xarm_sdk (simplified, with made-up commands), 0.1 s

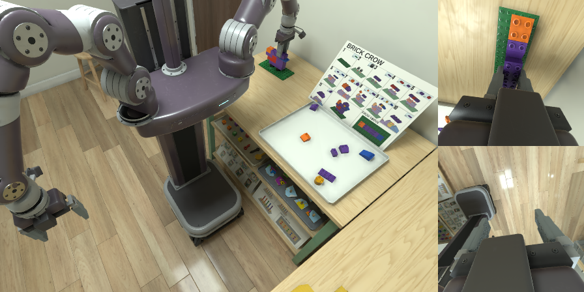R 238 -499 236, 0 0 -100, 0 -100 0, 94. L -153 653 110, 0 0 -100, -9 100 0, 31. Base. Camera 654 -273 866, -51 32 -80, 55 83 -2
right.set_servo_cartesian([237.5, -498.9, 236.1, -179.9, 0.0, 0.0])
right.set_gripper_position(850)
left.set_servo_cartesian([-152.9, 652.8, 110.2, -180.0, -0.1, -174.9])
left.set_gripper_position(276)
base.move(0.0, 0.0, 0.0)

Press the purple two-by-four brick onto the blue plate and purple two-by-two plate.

right.set_servo_cartesian([237.7, -499.5, 235.8, -180.0, 0.1, 0.0])
left.set_servo_cartesian([-152.7, 651.3, 98.3, -179.8, -0.1, -175.0])
left.set_gripper_position(9)
